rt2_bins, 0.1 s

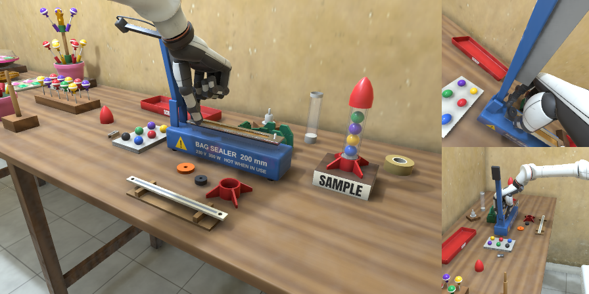R 654 -196 102, 0 0 -100, 100 -5 0, 3, tips 2 47 176, 41 79 178, 9 63 99, -14 59 88, -31 58 79. Base. Camera 59 -600 344, 79 45 -42, 49 -87 0

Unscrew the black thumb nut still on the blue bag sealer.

0 128 128 128 128 128 128 224 134 127 128 123 130 128 128 128 128 128 128 128 128 128 128 128 128 128
